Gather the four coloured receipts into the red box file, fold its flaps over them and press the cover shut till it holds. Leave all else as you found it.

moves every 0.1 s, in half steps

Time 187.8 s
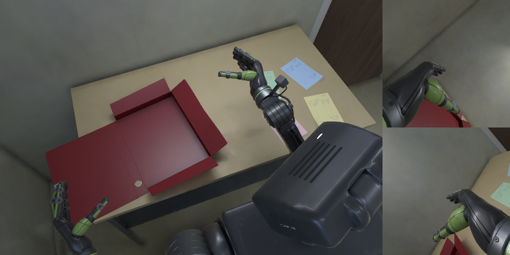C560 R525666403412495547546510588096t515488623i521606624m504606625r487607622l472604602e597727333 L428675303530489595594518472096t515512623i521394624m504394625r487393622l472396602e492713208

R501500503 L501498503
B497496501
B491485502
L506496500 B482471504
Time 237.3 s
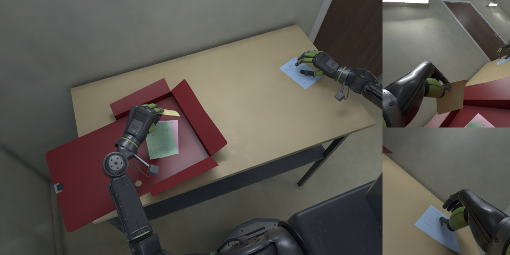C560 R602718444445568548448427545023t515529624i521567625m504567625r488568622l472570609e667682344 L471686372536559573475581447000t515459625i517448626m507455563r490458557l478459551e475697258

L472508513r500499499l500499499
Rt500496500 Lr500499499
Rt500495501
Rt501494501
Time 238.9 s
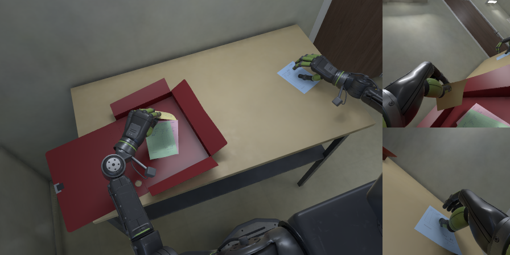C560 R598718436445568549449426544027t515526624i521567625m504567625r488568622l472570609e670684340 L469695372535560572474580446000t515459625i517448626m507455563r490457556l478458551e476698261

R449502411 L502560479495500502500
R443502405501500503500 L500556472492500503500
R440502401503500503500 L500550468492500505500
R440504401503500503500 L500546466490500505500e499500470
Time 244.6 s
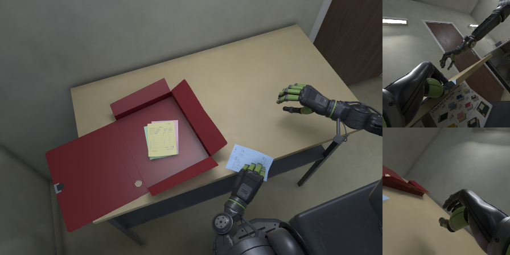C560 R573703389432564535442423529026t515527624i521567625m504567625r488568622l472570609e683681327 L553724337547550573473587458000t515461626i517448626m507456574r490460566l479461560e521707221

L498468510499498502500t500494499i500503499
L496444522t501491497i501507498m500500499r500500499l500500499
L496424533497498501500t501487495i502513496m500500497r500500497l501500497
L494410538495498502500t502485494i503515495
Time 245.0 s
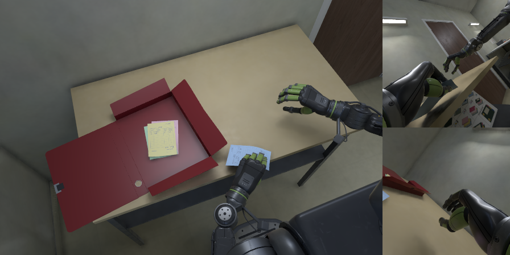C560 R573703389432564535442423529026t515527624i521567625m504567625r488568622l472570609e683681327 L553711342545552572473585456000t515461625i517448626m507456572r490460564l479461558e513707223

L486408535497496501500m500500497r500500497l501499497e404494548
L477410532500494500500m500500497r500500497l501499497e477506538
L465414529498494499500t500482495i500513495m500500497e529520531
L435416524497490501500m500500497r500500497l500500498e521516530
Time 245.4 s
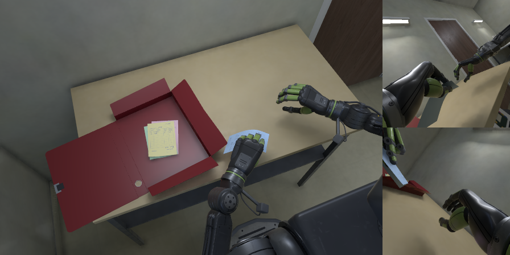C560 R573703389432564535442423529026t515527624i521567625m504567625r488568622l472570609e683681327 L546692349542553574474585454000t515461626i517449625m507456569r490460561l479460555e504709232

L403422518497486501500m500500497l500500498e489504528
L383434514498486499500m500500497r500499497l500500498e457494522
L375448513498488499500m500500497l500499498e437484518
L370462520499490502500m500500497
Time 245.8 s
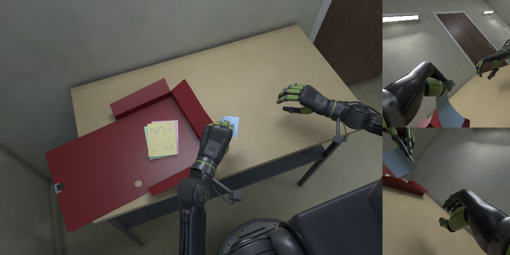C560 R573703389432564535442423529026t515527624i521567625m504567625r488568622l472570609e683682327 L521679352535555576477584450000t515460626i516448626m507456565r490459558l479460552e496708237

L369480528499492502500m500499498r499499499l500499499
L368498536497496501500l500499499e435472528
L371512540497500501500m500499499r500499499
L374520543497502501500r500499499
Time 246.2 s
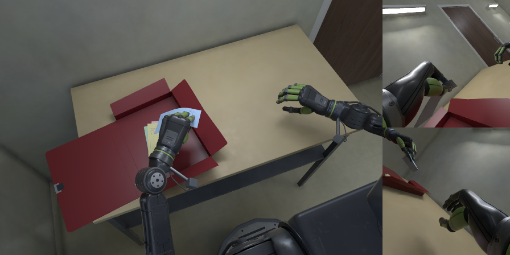C560 R573703389432564535442424529026t515527624i521567625m504567625r488568622l472570609e683682327 L493681361533557575477582448000t515460626i516448626m507455563r490458557l478458551e482702244

L375524546497504501500
L380524543r500499499
L393522538497502501500
L418516528497502501500
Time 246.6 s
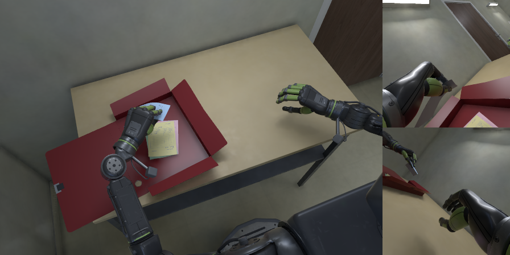C560 R573703389432564535442424529026t515527624i521567625m504567625r488568622l472570609e683681327 L469686370535558573475581447000t515460626i516448626m507455563r490457556l478458551e476698258

L449510516
L476504506
hold
hold
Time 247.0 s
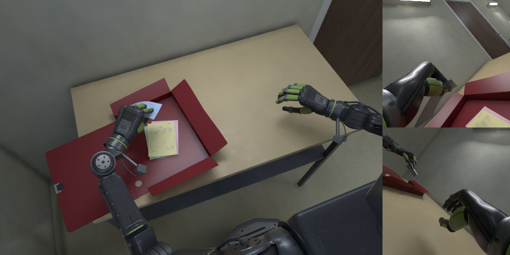C560 R573703389432564535442424529026t515527624i521567625m504567625r488568622l472570609e683681327 L464687372535559573474581447000t515460626i516448626m507455563r490457556l478458551e474696263

L503498499
hold
hold
L503498497
hold
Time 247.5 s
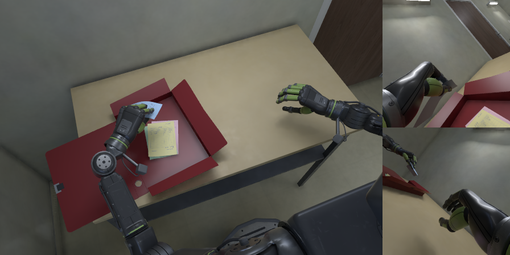C560 R573703389432564535442424529026t515527624i521567625m504567625r488568622l472570609e683681327 L464687372535559573474581447000t515460626i516448626m507455563r490457556l478458551e474696263

hold
hold
L503520497
L506542496497500501500
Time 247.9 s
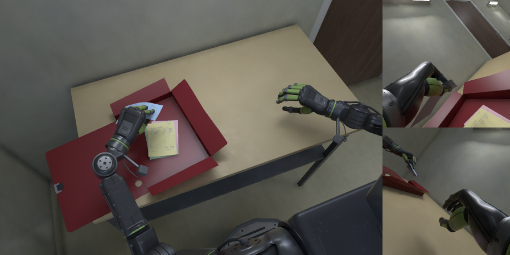C560 R573703389432564535442424529026t515527624i521567625m504567625r488568622l472570609e683681327 L465691372535559572474580446000t515460626i516448626m507455563r490457556l478458551e475697263

L509558493495500502500
L515562489495500502500
L522560483494500504500
R498498495t500493500i500507500m500507500r500507500l500507500 L525552480492500505500
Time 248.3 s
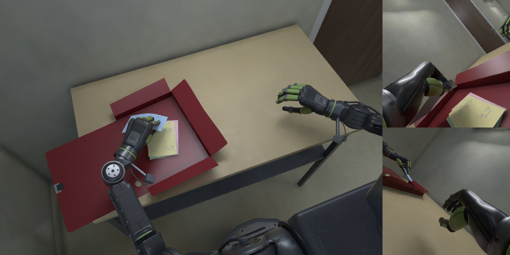C560 R573703389432564535442424529026t515526624i521568625m504568625r488568622l472570609e683681327 L468704369533563570473577443000t515460626i516448626m507455563r490457556l478458551e479700260

R482498476500498500500 L528548477490500505500
R462498455500494500500 L528546477490500505500e509506471
R439496431500490500500 L525540480492500505500e506504472
R425496413499488497500 L521536480492500503500
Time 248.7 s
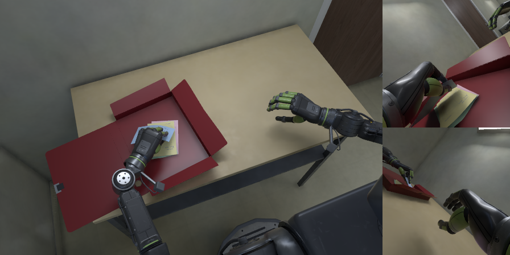C560 R562703378430565531441424526040t515520624i521574625m504574625r488575622l472576609e680684327 L474714365531569565470572438000t515460626i516448626m507455563r490457556l478458551e481702254

R417496403499488497500 L520532482492500503500t501492497i501507497m500501503r500501502l500501501
R417496405500488500500 L517524483492502503500t501506499i500493500m500502507r500502507l500501503
R416496403500488500500 L502508473t500515499i498483500m500501507r500502506l501502507
R417496403500488500500 L487488461t500517499i498478500m500500506
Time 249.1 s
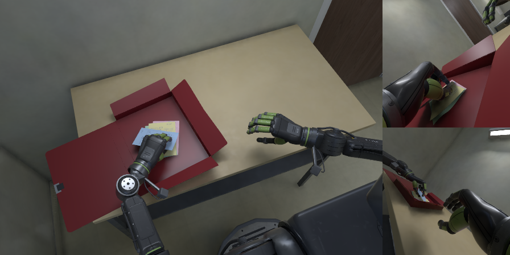C560 R544703357429566525438425521040t515520624i521574625m504574625r488575622l472577609e670692329 L475718360530572562468569435007t515469625i516438626m507457570r490459562l479460556e482702249

R417496403498486499500 L483458461i499486499m499500506r500500502
R416498403498486499500 L485430473500498500500t500505499i500496499m499501503r500500502l500500502
R417496405501488498500e417538504 L475410499500488500500t500501500i500501500m500500502r500500502l500500502
R418498408501488498500e412534500 L460406525498476499500r500500502
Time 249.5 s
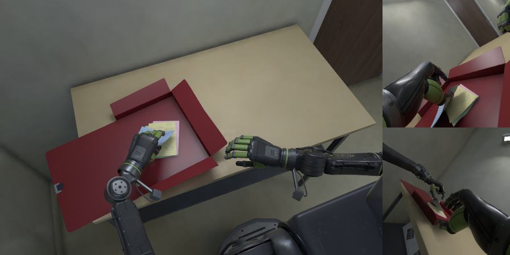C560 R525703336428567518435425515040t515520624i521574625m504574625r488575622l472577609e653701330 L469703356526573564473569433019t515477624i515429625m506457574r490460564l479461559e477698243

R414502417498488499500 L442430561497460501500r500500502
R411508431498490499500 L427462588497446501500
R411514448 L422476594497442501500e486494568
R416518463500498500500 L429478588499446502500e509510583
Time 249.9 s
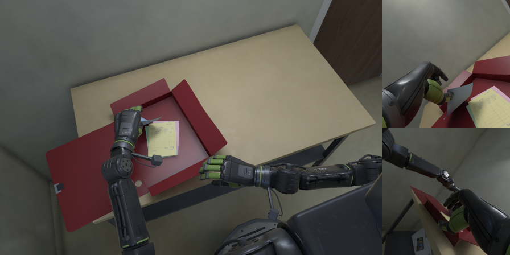C560 R505706322427567513434426512040t515520624i521574625m504574625r488575622l472577609e633708326 L453694374502574567499567426019t515477625i515429626m507457574r490460566l479461560e471694253

R430518477500498500500 L446482571499456502500e526518583
R448514486 L465488551499470502500e529516569
R471506493 L483492528499482502500
R493502497
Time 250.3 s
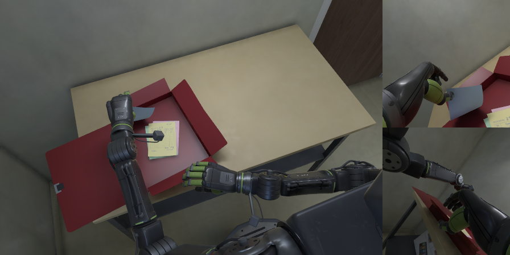C560 R495709320427567513433426511040t515520624i521574625m504574625r488575622l472577609e621709322 L445692384489574566513567427019t515477625i515429626m507457574r490460566l479461560e476697267

hold
hold
hold
hold
R504498501
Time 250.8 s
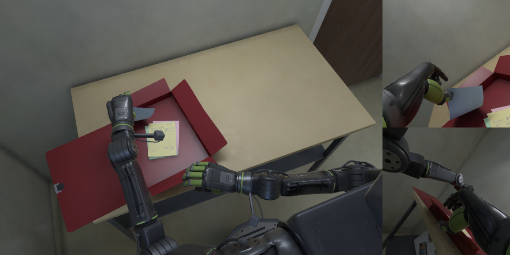C560 R495709320427568513433426511040t515520624i521574625m504574625r488575622l472577609e621709322 L445692384488574566513567427019t515477625i515429626m507457574r490460566l479461560e476697267

R506496500
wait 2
R503498499
hold
L506500496500502500500
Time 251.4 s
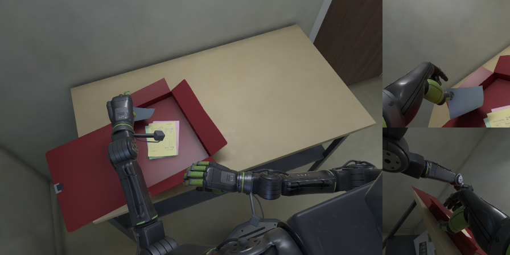C560 R496709320427567513433426511040t515520624i521574625m504574625r488575622l472577609e621709322 L445692384488574566513567427019t515477625i515429626m507457574r490460566l479461560e476697267

L517506483500510500500
L531510471499518502500
L537514465500524500500
L537520465500526500500
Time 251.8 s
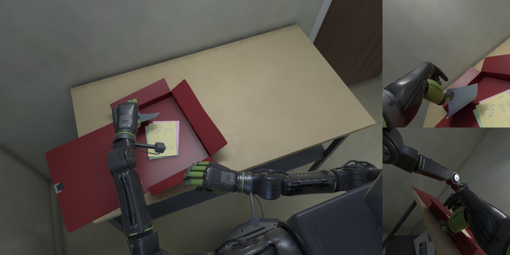C560 R496709320427567513433426511040t515520624i521574625m504574625r488575622l472577609e621709322 L452696378497575566503567425019t515477625i515429626m507457574r490460566l479461560e473695259

L535526466500526500500
L534530468500526500500
L531532469501526498500
L529532469501528498500
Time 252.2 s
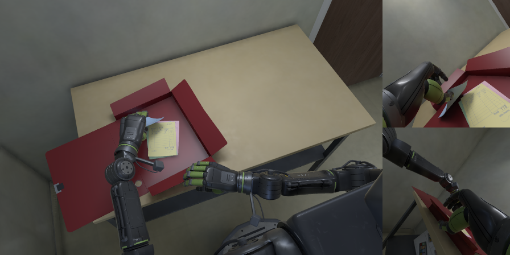C560 R496709320427567513433426511040t515520624i521574625m504574625r488575622l472577609e621709322 L459703371511575566488567426019t515477625i515429626m507457574r490460566l479461560e471693252

L527536470500528500500
L526536472500526500500
L526538472500524500500
L522536470500522500500
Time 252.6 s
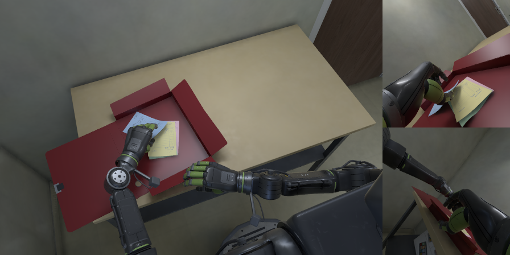C560 R496709320427567513433426511040t515520624i521574625m504574625r488575622l472577609e621709322 L465712364522575563474567430019t515477625i515429626m507457574r490460566l479461560e474696250

L512532468500518500500
L502526462500512500500
L486514454500508500500e494494476
L476496452500506500500
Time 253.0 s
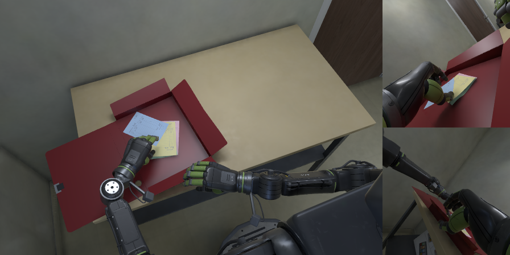C560 R496709320427568513433426511040t515520624i521574625m504574625r488575622l472577609e621709322 L463716356528574561469567432019t515477625i515429626m507457574r490460566l479461560e475697247

L474468458500504500500
L478448468498504499500
L485442479
L492454488
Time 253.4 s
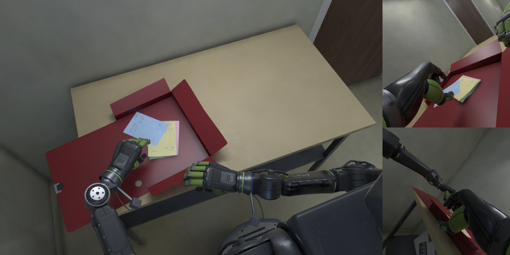C560 R496709320427567513433426511040t515520624i521574625m504574625r488575622l472577609e621709322 L459707349529575560467566433019t515477625i515429626m507457574r490460566l479461560e471692242

L498474495
hold
hold
L497482514
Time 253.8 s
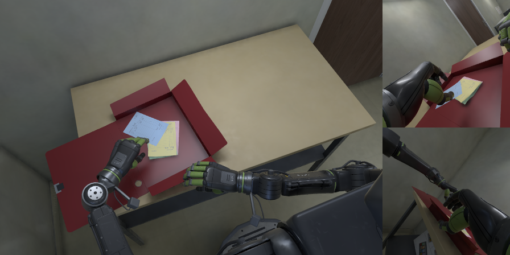C560 R496709320427567513433426511040t515520624i521574625m504574625r488575622l472577609e621709322 L458705349529575559468566433019t515477625i515429626m507457574r490460566l479461560e470691241

L490464531502498501500
L482452551500488500500
L478452569500476500500
L473462580499460502500e481484531
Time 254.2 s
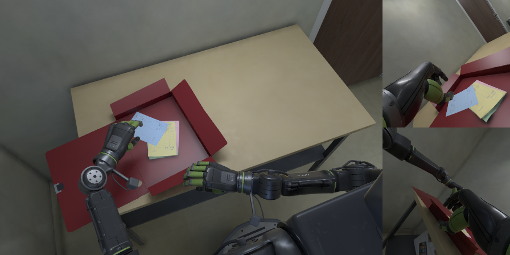C560 R496709320427568513433426511040t515520624i521574625m504574625r488575622l472577609e621709322 L453696362522575563476566429019t515477625i515429626m507457574r490460566l479461560e466689248

L472476583499448502500
L476484572499450502500
L485490556502458501500
L487492549504462501500
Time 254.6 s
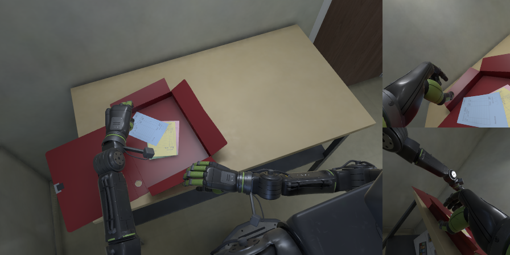C560 R496709320427567513433426511040t515520624i521574625m504574625r488575622l472577609e621709322 L448693377500575566501566425019t515477625i515429626m507457574r490460566l479461560e463685254

L491492546502468501500
L493492540501472503500
L495496524501480503500
hold
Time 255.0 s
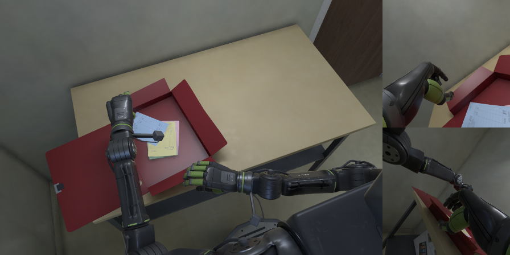C560 R496709320427567513433426511040t515520624i521574625m504574625r488575622l472577609e621709322 L445692384488574566513567427019t515477625i515429626m507457574r490460566l479461560e469692263

hold
L503498497500500500500
hold
Lt502499500i500498500
Lt523491499i500485500m499499512r500501504
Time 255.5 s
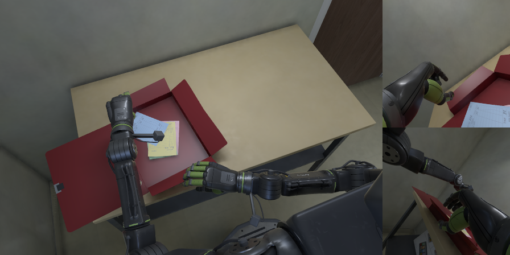C560 R496709320427567513433426511040t515520624i521574625m504574625r488575622l472577609e621709322 L445692384488575566513567427019t515477625i515429626m507457574r490460566l479461560e470692263

Lt545469489i500456492m497479541r499496528l500501510
Lt548450472i508440479m496430548r495459552l494485536
Lt526440458i509452478m499398516r490407534l483445541
Lt496447460i508476484m501418489r493403501l478421514
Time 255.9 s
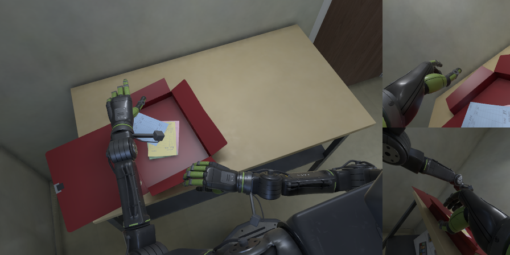C560 R496709320427567513433426511040t515520624i521574625m504574625r488575622l472577609e621709322 L445692384488575566513567427034t570429599i521369609m503390626r484418621l473444598e470692263

Lt487468475i505491492r498438478l485437491
Lt495488489i503497497r501480484l497473487
Lt497497498i501510506m500505503r501498497l501495496
Lt502502502i498535512m500527512r502516510l502503502
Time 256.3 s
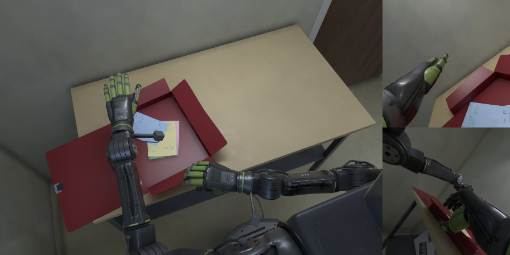C560 R496709320427567513433426511040t515520624i521574625m504574625r488575622l472577609e621709322 L445692384488574566513567427025t561398574i526364604m504353609r482357600l459383591e470692263

Lt501504504i497550505m500549509r503541515l505523509
Lt504505503i498542495m500551498r503548507l507539505
Lt503504503i499521493m500533493r503543494l507540496
Lt503503501i500507497r502525492l504524492
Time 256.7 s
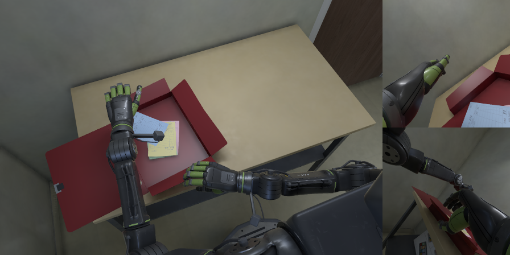C560 R496709320427567513433426511040t515520624i521574625m504574625r488575622l472577609e621709322 L445692384488575566513567427000t563403579i523417607m504411614r486410610l467422597e470692263

Lt502502501i500503498m500505497
Lr500504499l501503498
R498500506
R489502523
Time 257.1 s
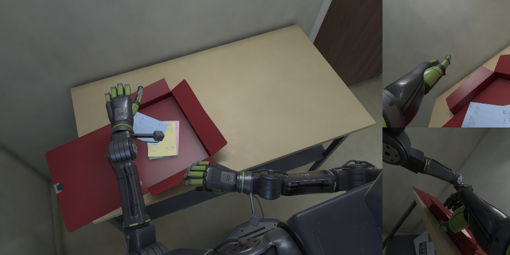C560 R495709320427567513433426511040t515520624i521574625m504574625r488575622l472577609e621709323 L445692384488574566513567427000t565405580i523420605m504416611r487422606l469431591e470692263

R480496540 L500502506
R479480543 L494516526498496499500
R480468541 L486534548496494499500
R480462541 L479550571494492500500
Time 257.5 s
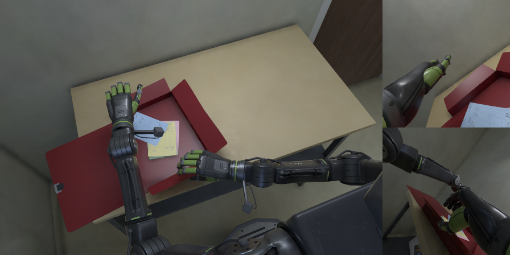C560 R491706329427568513433426511040t516520624i521574625m504574625r488575622l472577609e617705330 L443696389487576564515565426000t565405580i523420605m504416611r487422606l469431591e471693269

R479466543 L474560582494488500500
R477480547 L475564580494488500500
R477498547 L482566564496490500500
R480516541t499500500 L488564536497494501500
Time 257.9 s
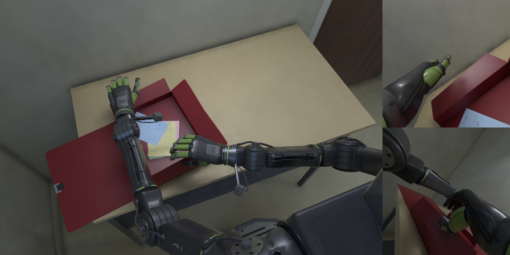C560 R485702339427568513433426511040t516519624i521574625m504574625r488575622l472577609e612700338 L438711406484579559521562424000t565405580i523420605m504416611r487422606l469431591e475689287

R484526530 L497562507
R492528514 L504550484
R499522504 L516532474
L525498469500500500500
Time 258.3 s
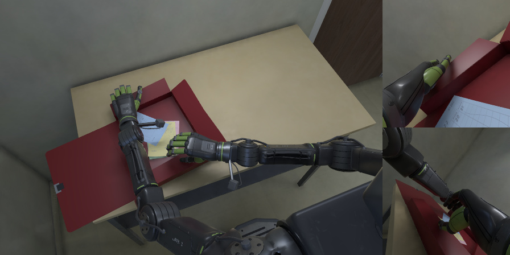C560 R482708344427568513433426511040t515519624i521574625m504574625r488575622l472577609e610700337 L439722405483579559521561424000t565405580i523420605m504416611r487422606l469431591e476689287

R505492498 L526472467
R508468497e501486520 L525462463
R523448496500502500500e514482531 L526468461
R558442499500506500500 L527482457
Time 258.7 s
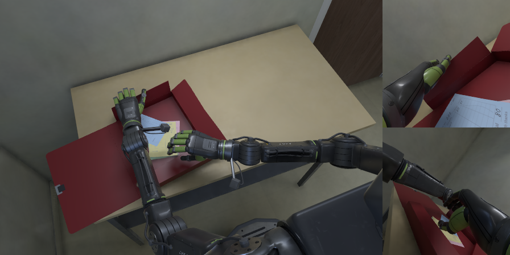C560 R484702343427567513434426512040t515519624i521574625m504574625r488575622l472577609e611698340 L443716397483579559522561424000t565405580i523420605m504416611r487422606l469431591e481697279

R589452513499510497500 L528498455
R601468537499508497500 L525510458
R601484561501506498500 L519518467
R592496583 L515522478
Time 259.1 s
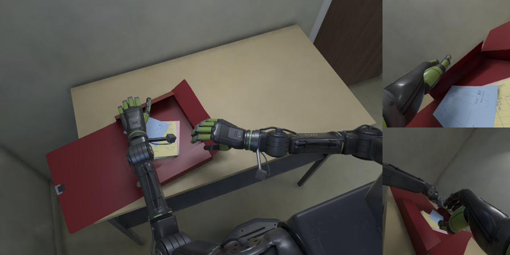C560 R505695351429568517433427516040t515519624i521574625m504574625r488575622l472577609e630695346 L448718388482579559522562424000t565405580i523420605m504416611r487422606l469431591e485702270

R581502594 L512522481
R576504592 L511520483
R568502580 L508512486
R552500559 L505506491
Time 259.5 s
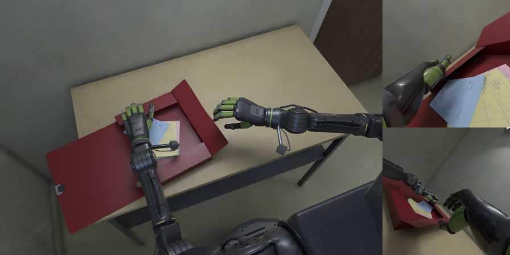C560 R521696370429568518433427516040t515519624i521574625m504574625r488575622l472577609e647685353 L450722385482579559522562424000t565405580i523420605m504415611r487422606l469431591e486704266

R532500534 L504492495
R514498514 L503470499m501502501
R503498503 L502440501
L502418501500502500500
